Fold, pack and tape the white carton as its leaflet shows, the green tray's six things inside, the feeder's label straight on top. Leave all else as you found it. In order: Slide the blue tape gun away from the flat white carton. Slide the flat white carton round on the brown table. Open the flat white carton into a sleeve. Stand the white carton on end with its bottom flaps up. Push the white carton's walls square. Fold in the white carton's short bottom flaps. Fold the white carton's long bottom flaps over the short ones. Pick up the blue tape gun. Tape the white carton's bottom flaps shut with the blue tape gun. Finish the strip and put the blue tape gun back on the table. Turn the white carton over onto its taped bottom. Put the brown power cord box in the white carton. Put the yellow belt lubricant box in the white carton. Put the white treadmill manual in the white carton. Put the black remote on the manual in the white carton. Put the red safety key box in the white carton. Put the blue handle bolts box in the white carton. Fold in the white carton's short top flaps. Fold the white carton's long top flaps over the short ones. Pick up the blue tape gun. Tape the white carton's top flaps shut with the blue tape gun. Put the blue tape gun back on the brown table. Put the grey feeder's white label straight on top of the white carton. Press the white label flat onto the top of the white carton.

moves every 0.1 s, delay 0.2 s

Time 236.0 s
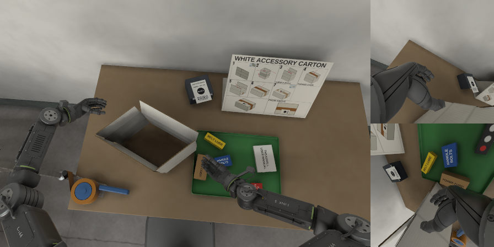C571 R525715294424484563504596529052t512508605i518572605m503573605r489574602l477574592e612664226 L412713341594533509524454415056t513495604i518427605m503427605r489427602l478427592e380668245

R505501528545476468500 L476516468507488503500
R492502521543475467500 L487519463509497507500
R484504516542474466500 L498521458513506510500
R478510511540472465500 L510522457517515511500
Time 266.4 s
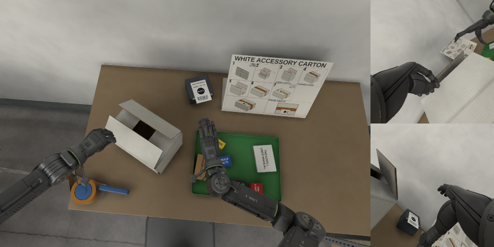C571 R516707310487571569488430570081t512469588i517610590m503611591r490611588l474605570e591691227 L435693302532588536442548435000t512454602i521461602m503460604r489457603l476456592e362643217

R501497502
R501493508
R501486517
R501478528
R500471537
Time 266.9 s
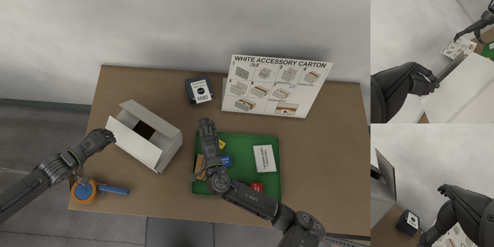C571 R516706311488571569488430570081t512469588i517610590m503611591r490611588l474605570e591691228 L435693302532588536442548435000t513454601i521461601m503460603r489457603l476456592e362643217

R500467542e494488535 Lt496508503
R501468539e494487533
R501474531501500500500e495488527 Li501499501
R501481520 Lt496508502
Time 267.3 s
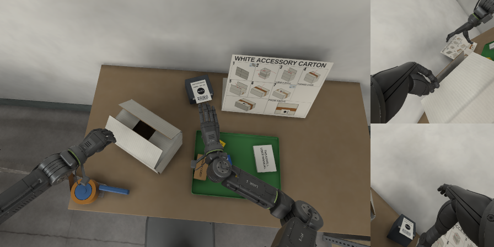C571 R516697323488571569488430570081t512469588i517610590m503611591r490611588l474605570e590689236 L435693302532588536442548435000t512454601i521461601m503460603r489457603l476456592e362643217

R501489511
hold
Li501499500
Lm500499501
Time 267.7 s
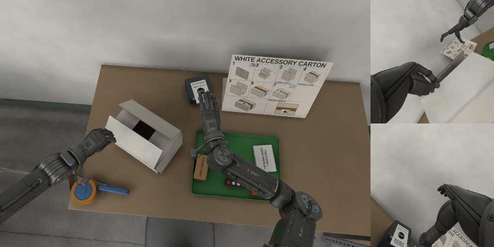C571 R516692329488571569488430570081t512469588i517610590m503611591r490611588l474605570e589685242 L435693302532588536442548435000t512454601i521461602m503460603r489457603l476456592e362643216

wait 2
R500497498 L501497498
R500491498e499492500 L501491498e500493500
R501481499e499482500 L501481498e500484500
R501472499e500474501 L501472499e500475501
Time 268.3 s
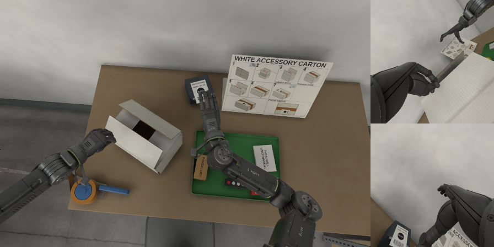C571 R516691330488571569488429570081t512469588i517610590m503611591r490611588l474605570e588685243 L435693302532588536442548435000t513455601i521461601m503461604r489457603l476456592e362643216

R501467499e500471502 L501467499e500471500
R501467499e500471502 L501467499e500471501
R501470499e500472501 L501470499e500472500
R501476499e499473499 L501476498e501476501
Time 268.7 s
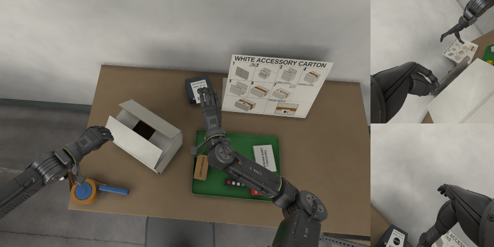C571 R516683330488571569488429570081t512469588i517610590m503611591r490611588l474605570e588679243 L435684302532588536442548435000t513455601i521461601m503461604r489457603l476456592e362637216

R501485499e499480498 Le501483501
hold
Lt496507503
hold
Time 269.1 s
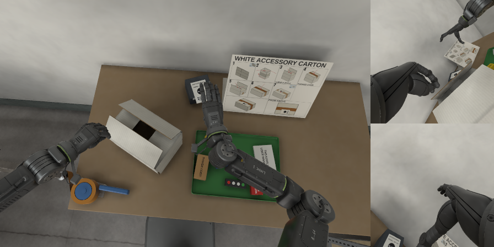C571 R516676330488571570488429570081t512469588i517610590m503611591r490611588l474605570e588670243 L435678302532588536442548435000t513455601i521461601m503461604r489457603l476456592e362628216

hold
hold
Lt496507503 B500500501
B501500510
L501499499 B502501526
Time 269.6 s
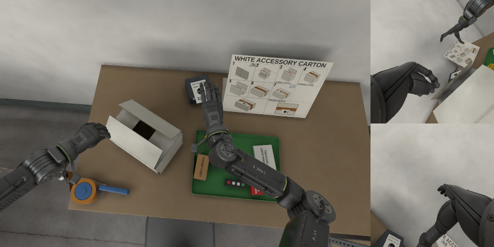C571 R516676330488571569488429570081t512469588i517610590m503611591r490611588l474605570e588669243 L435677302532588536442548435000t513455602i521461602m503461604r489457603l476456592e362628216

R500499499 Lt496509502i501498500m500498500 B503502543
Lt496510502 B504503556
Lt496509502 B504503563
Lt496507502i500500501 B504503563
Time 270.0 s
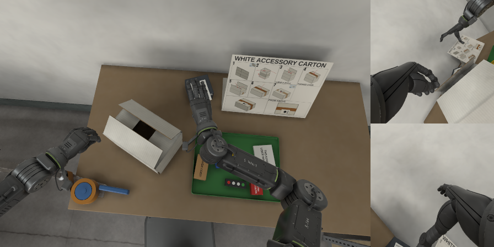C571 R502676332481571568481429568081t512469588i517610590m503611591r490611588l474605570e584669250 L425677297529588539448548430000t513454602i522460601m503460604r489457603l476456592e360628208

B504502556
Lt496506502 B504502544
B502501528
hold
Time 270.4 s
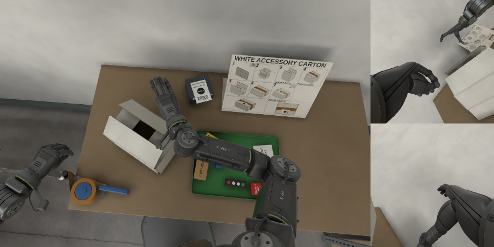C571 R475676334470571564469429564081t512469588i517610590m503611591r490611588l474605570e570669268 L404677285522587543461548422000t513455602i522460602m503460603r489457603l476456592e358627186

hold
hold
hold
hold
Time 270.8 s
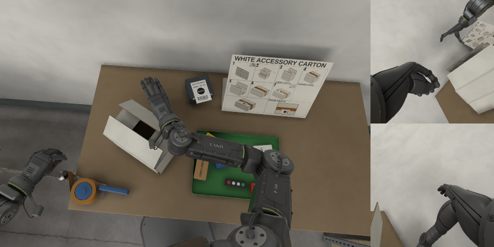C571 R470676334468571563467429563081t512469588i517610590m503611591r490611588l474605570e566669272 L402677283520588544464548420000t513455602i522460602m503460603r489457603l476456592e358628180

L503507496498499500500i501501499
L507516493495498500500t496510503i501498500m500495502r500497500l499497501
L514531487491496500500t496522505i501487502m499484503r500489501l498487502
L519546481487495501500t496530505i501475502m499476502r500479501l499479501
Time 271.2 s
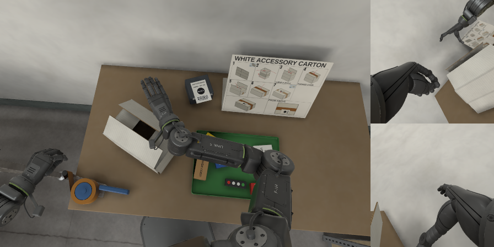C571 R470676334468571563467429563081t512469588i517610590m503611591r490611588l474605570e566669272 L402679282520588542464547419000t513455602i522460602m503460603r489457603l476455592e358629180

L524561475483493501500i501475500m500474501r500478500l501479499
L528572471480491501500t499520500i500482499r500485499
L530579468478490501500t501511499i499492500r500492499l502492499
L531582467477490501500i498497501
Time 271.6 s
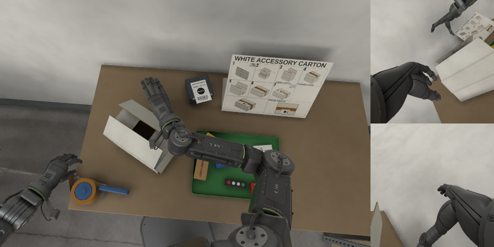C571 R471676334468571563467429563081t512469588i517610590m503611591r490611588l474605570e566669272 L409697275517594529470533410037t509484607i523435603m503434605r489435603l476433592e361640180

L529577469478491501500t502503499i497499501
L527568472480492501500i497500501
L521553478485494502500t501500499
L516538483489495501500t501500499i498500501
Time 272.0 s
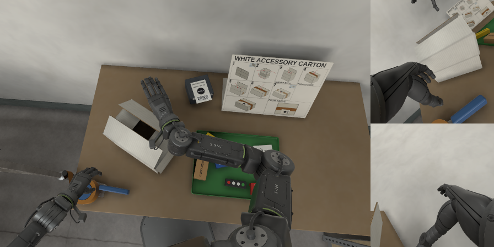C571 R471676334468571563467429563081t512469588i517610590m503611591r490611588l474605570e566669272 L416719266515598510479513403046t510490606i521432604m503432605r489432603l477429592e366654179

L510522490493497501500
hold
Lt501500499i499501500
L501501499
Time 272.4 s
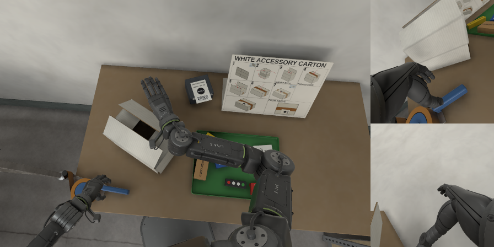C571 R471676334468571563467429563081t512469588i517610590m503611591r490611588l474605570e566669272 L421731261514599498483501401046t511490605i519431605m503432605r489432603l477429592e373663179

hold
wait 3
L499499499
hold
hold
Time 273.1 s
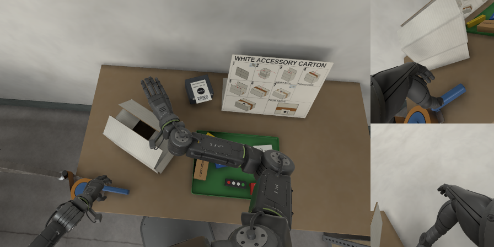C571 R471676334468571563467429563081t512469588i517610590m503611591r490611588l474605570e566669272 L421732261514599498484500401045t512489604i518432605m503432605r489432603l477429592e373664179

hold
hold
L500505499
L500513499
L500525499
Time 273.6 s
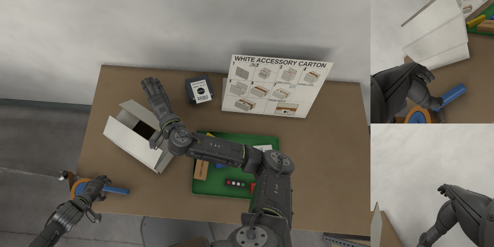C571 R471676334468571563467429563081t512469588i517610590m503611591r490611588l474605570e566669272 L421732261514599498484500401045t512489604i518432605m503432605r489432603l477429592e373664179

L501535500
L501543499
L501546499
L501545499
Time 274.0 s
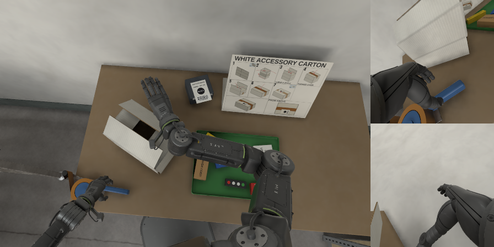C571 R471676334468571563467429563081t512469588i517610590m503611591r490611588l474605570e566669272 L421740261514599497484500401045t512490604i518432605m503432605r489432603l477429592e375667179

L501542499
L501535499
L500529499
L500521499
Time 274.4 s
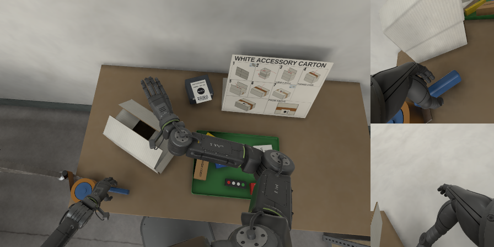C571 R471676334468571563467429563081t512469588i517610590m503611591r490611588l474605570e566669272 L421754261514599497484500401045t512490604i518432605m503432605r489432603l477429592e380673181

L501515499
hold
L501504499
hold
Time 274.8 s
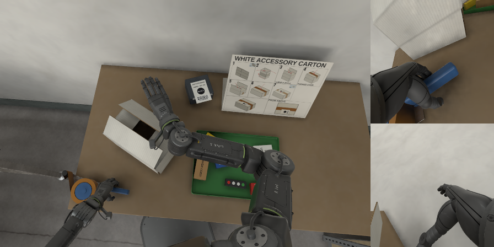C571 R471676334468571563467429563081t512469588i517610590m503611591r490611588l474605570e566669272 L421761261514599497484500401045t512490604i518432605m503432605r489432603l477429592e384676183

hold
hold
Lt501493500i500507500m500506500r500506500l500504500
Lt503480500i501508501m500509502r499512501l499515501
Lt504470496i501518496m500517494r500517496l499517501
